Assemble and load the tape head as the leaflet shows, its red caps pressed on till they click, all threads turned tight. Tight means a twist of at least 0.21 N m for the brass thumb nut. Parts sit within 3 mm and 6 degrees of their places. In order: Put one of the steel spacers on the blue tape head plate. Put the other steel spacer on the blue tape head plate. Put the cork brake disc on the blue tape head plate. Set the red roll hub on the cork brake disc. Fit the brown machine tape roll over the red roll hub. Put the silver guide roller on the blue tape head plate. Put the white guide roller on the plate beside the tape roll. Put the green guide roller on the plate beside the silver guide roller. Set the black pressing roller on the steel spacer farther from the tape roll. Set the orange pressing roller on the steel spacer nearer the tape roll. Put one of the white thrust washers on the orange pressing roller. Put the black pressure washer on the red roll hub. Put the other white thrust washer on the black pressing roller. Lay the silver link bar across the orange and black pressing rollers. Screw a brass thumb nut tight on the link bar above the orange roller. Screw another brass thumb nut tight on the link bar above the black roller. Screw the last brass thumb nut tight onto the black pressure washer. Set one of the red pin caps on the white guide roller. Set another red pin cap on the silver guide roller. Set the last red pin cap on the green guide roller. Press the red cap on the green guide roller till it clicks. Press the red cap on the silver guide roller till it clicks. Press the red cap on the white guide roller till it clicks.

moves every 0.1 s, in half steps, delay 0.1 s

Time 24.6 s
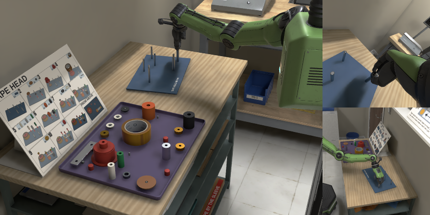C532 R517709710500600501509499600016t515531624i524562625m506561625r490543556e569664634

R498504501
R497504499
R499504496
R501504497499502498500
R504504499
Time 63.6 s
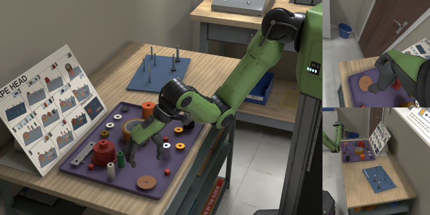C532 R487706499500600500405500470064t515507625i524586626m506586625r490540566e547699555

R498548505
R499536503500498500500
R499522498
R501512497
hold
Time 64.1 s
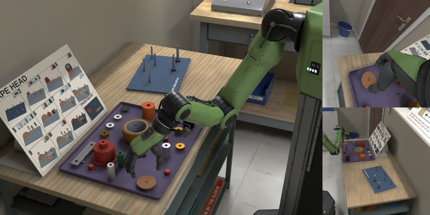C532 R487715499500600500405500470064t515507625i524586626m506586625r490540566e550702558

hold
R500500500
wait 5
R499506503
R500516504
R500528506
R500534504
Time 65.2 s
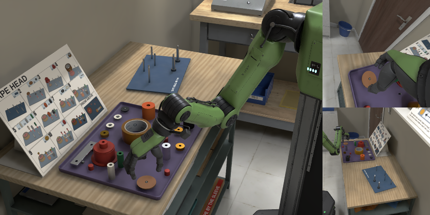C532 R487718500500600500405500470064t515507625i524586626m506586625r490540566e551703559

R499536503498498501500
R500532500
R502522499500498500500
R500514500
R500508500
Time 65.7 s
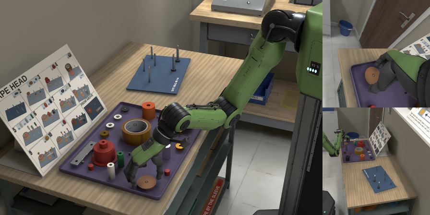C532 R486725500500600500405500468064t515507625i524586626m506586625r490540566e554704561

R500504500
R500502500
hold
hold
hold
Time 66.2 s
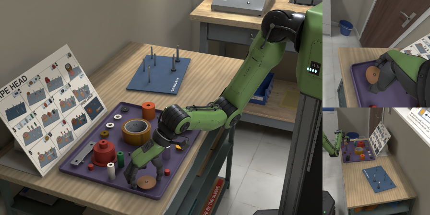C532 R486726500500600500405500468064t515507625i524586626m506586625r490540566e554704562

Rt500504500i500496500m500495501
hold
Ri500496500m500495500
Rt500503500i500495500m500494500
Rt500503500m500494500
Rt500498500i500495500m500498500
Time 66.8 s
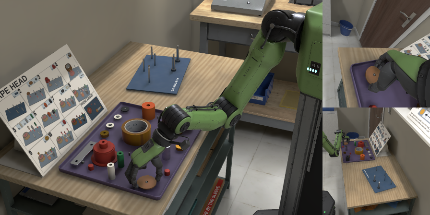C532 R486726500500600500405500468054t515510625i524580626m506579626r490540566e554704562

Rt500505500i500498500m500498499r500500499
Rt501513499i499496499m500495498r500500497
Rt501519498i499493499m500493498
Rm500493498r500500497
Rt501519497i499490499m500490498r500500497
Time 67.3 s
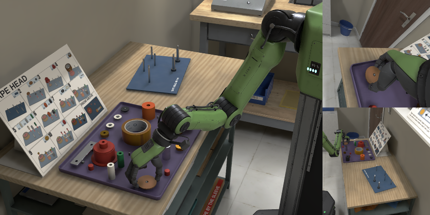C532 R486726500500600500405500468052t515512625i524580625m506578625r490540563e554704562

hold
Rr500500497
hold
Rm500491498r500501497
R502494499
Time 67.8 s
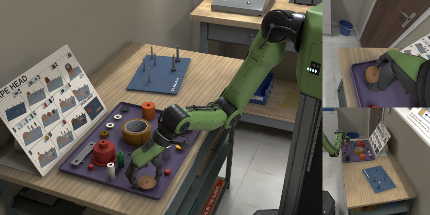C532 R486726500500600500405500468052t515512624i524579625m506578625r490540559e554704562

R502484499
R500470500500502500500r500501499
R498454501500504500500
R494438507500508500500
R483426517500516500500r500501499
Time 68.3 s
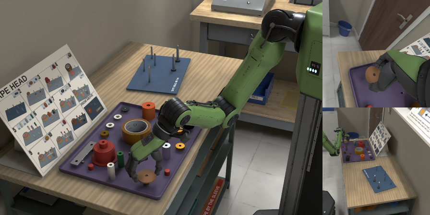C532 R486717501500600500404500472051t515512624i524579625m506578625r490542557e550702560

R471424529500524500500
R459434542500530500500
R449448550500534500500
R445464556500536500500
R444478559500536500500
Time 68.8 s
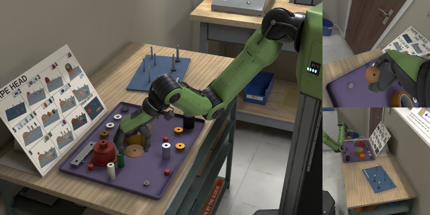C532 R475701512500600499400500499051t515512624i524579625m506578625r490543556e538693562

R442488560502536499500
R439494563502534499500
R438500566501534502500
R439502563501534502500
R446502558500528500500
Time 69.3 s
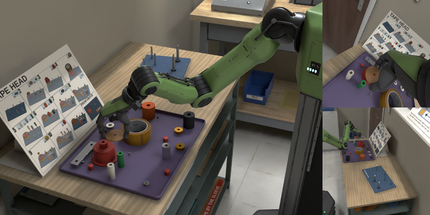C532 R457700530500600500406500534051t515512624i524579625m506578625r490543556e529685568

R455502548501522502500
R467504537501516502500
R478504526500510500500
R489502515500506500500
R495502509
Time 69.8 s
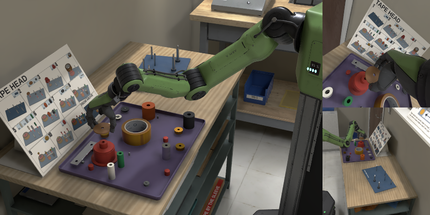C532 R450700537500600500410500544051t515512624i524579625m506578625r490543556e526681570

hold
hold
hold
hold
B500500494
B500500483
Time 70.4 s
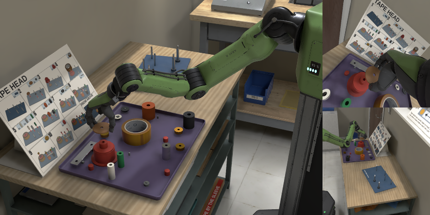C532 R450701539500600500411500545051t515512624i524579625m506578625r490543556e526681571

B500500469
R500498504500500500500 B500500457
B500500447
R499500503 B500500438
B500500431
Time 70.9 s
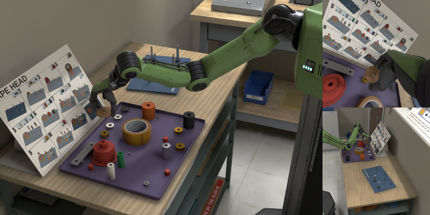C532 R451701570500600501419500559051t515512624i524579625m506578625r490543556e531681589

B500500427
B500500424
R503500501500502500500 B500500423
B500500424
B500500428
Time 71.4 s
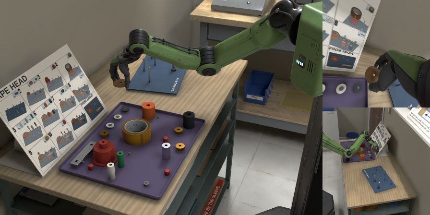C532 R464701622500600500440500580051t515512624i524579625m506578625r490543556e546681617

R499498498 B500500432
B500500440
B500500449
B500500460
R501500497 B500500472
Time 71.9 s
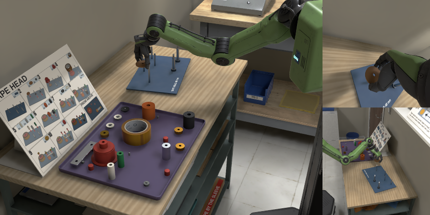C532 R484701658500600500459500591051t515512624i524579625m506578625r490543556e562681634

B500500485
R499500496500498500500
hold
hold
hold
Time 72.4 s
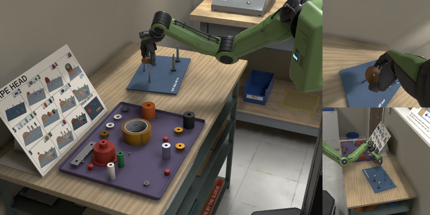C532 R485701660500600500460500592051t515512624i524579625m506578625r490543556e564681636

hold
R501508502
R501516502500502500500
R503516501
R502510499
R500506500
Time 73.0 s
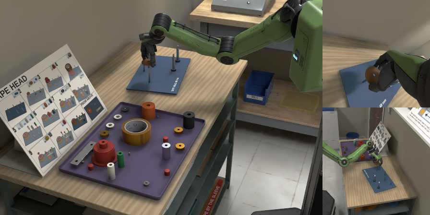C532 R485703661500600500460500592051t515512624i524579625m506578625r490543556e565682636

R500504500
hold
hold
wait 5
R499502498
R499506498
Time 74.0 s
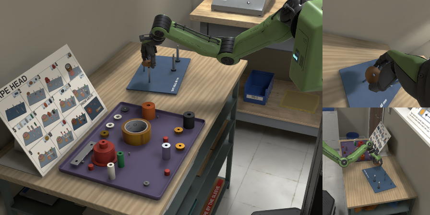C532 R485704660500600500460500592051t515512624i524579625m506578625r490543556e565682636

R499510498500498500500
R500510500
R500510500
R500510500
R499510498
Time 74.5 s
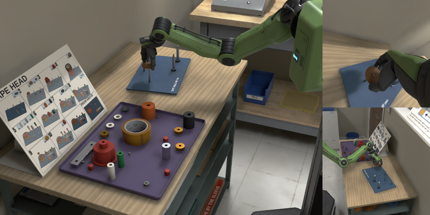C532 R485707660500600500460500592051t515512624i524579625m506578625r490543556e566683636

R500510500
R500510500
R500510500500498500500
hold
hold
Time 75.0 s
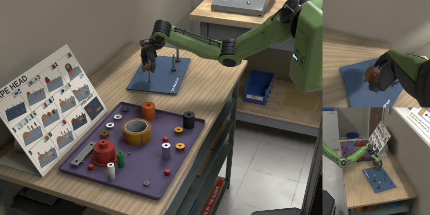C532 R485709660500600500459500591051t515512624i524579625m506578625r490543556e567684636

hold
R500508500
R500516500
R501526497500498500500
R499534498500496500500
R500540500500494500500
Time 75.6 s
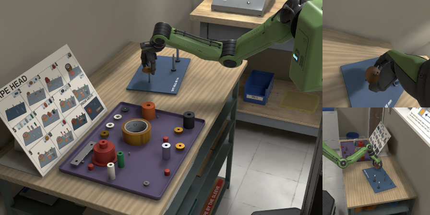C532 R485714660500600500458500591051t515512624i524579625m506578625r490543556e568686635

R500542500500494500500
R500538500500494500500
R500532500
R500524500500498500500
R500514500500498500500
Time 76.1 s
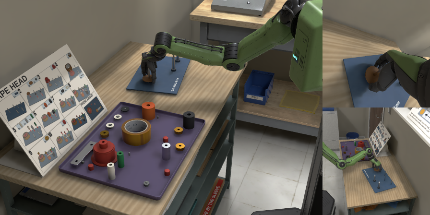C532 R485724660500600500454500589051t515512624i524579625m506578625r490543556e570688634

R500506500
hold
R499502498
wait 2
Rt500514499i500493500m500493499
R500502500t500505500i500498500m500498500
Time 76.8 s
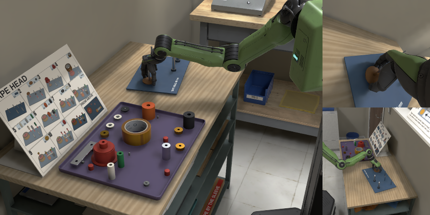C532 R485725660500600500453500588052t515512624i524579625m506578625r490543556e571688634

Rt500499500i500501500m500501500
R500500500t500498500i500502500m500502500
R500490500t500497500i500504500m500504500
R500478500500502500500t500496500i500505500m500504500
R499458498501506502500t500495500i500507500m500509500r500499504
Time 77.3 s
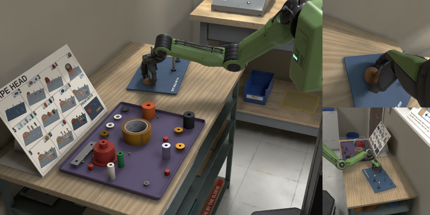C532 R485723661500600500454500589060t514508625i524584626m506582625r490543556e570688634

R499444498500508500500r500499505
R500432500500508500500r500499505
R500428500500506500500r500499505
R500436500500506500500r500499505
R500452500
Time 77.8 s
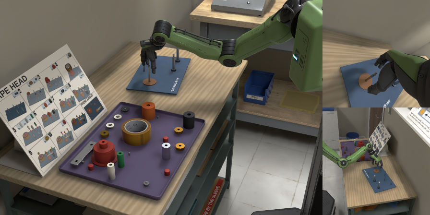C532 R485706660500600500460500592070t514504625i524589626m506589625r490540564e566683636

R500468500
R500480500t501501500
hold
R500498500
hold
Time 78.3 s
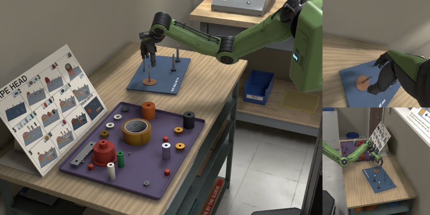C532 R485701660500600500460500592069t515505624i524589626m506589625r490540566e565681636

hold
R498498490500496500500t500508500i500493500m500492500
R493498477500490500500t500512500i500489500m500488500
R488498459500482500500t500511500i500489500m500488500
R485498446500476500500t500509500m500495500
R483498431500470500500t500502500i500494500m500495500
R480496422500466500500t500502500
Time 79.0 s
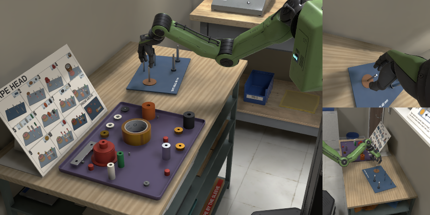C532 R483701651500600500447500585043t515518625i524576626m506576625r490540566e564684631

R478498416500464500500i500498500m500498500
R478498416500462500500t500508499i499496499m500496499r500500499
R477500415500462500500t500502500i500499500m500499500r500500501
R476500413500464500500r500500501
R475498411498464501500
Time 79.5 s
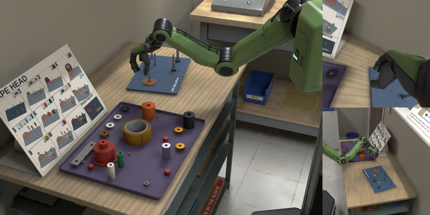C532 R477701629500600500421500562034t515522624i524572625m506572625r490540566e560689619

R475498409500464500500i500501500
R475500409500462500500
R475500404500462500500
R474500403500464500500
R473500401498464501500
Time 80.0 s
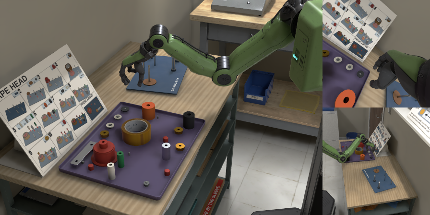C532 R470700605500600500405500531037t515521625i524573626m506572625r490540566e555690604

R472500397500464500500
R473502394500464500500
R472500393500464500500
R472500391500466500500
R472500391498468501500
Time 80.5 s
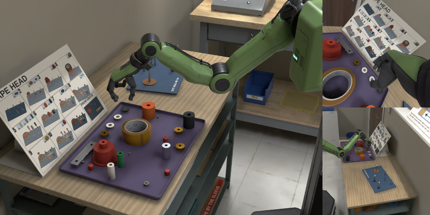C532 R461701574500600500400500494037t515521625i524573626m506572625r490540566e550685586

R472502391498468501500
R472502393500470500500
R473502394500472500500
R476502402498476501500
R481504413499482503500
